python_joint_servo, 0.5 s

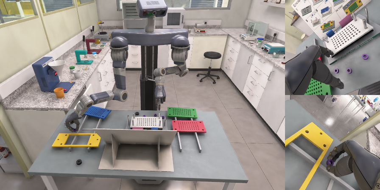R joints 12 18 24 88 -35 -79 47, 414 -501 51, 1 0 -100, 10 -100 0, 13, tips 15 31 125, 24 58 126, 7 60 125, -10 43 56, -22 42 51. L joints -14 -42 -46 135 -56 -76 46, 203 61 108, -1 0 -100, -100 0 1, 89, tips 16 4 125, 23 -99 126, 6 -101 126, -10 -40 66, -21 -39 59. Torso joints 691. Base. Camera 1283 -4 854, -85 -4 -52, -3 100 -2
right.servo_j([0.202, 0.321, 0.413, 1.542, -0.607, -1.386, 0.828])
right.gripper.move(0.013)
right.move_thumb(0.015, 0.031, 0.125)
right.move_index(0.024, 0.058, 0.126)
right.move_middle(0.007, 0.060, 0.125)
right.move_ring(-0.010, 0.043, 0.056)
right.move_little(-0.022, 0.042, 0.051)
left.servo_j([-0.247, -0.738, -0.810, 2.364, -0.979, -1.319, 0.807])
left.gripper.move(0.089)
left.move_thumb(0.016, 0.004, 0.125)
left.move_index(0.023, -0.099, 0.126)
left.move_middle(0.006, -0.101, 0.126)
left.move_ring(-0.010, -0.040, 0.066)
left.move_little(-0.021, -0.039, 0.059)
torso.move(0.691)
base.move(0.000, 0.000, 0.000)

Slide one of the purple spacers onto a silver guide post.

right.servo_j([0.008, 0.063, 0.286, 1.899, -0.478, -1.491, 0.754])
right.gripper.move(0.000)
right.move_thumb(0.017, 0.045, 0.122)
right.move_index(0.022, 0.051, 0.124)
right.move_middle(0.006, 0.054, 0.123)
right.move_ring(-0.010, 0.044, 0.055)
left.servo_j([-0.246, -0.737, -0.811, 2.362, -0.979, -1.318, 0.808])
left.gripper.move(0.078)
left.move_thumb(0.015, -0.001, 0.125)
left.move_index(0.023, -0.093, 0.126)
left.move_middle(0.006, -0.092, 0.125)
left.move_ring(-0.010, -0.040, 0.067)
left.move_little(-0.021, -0.039, 0.060)
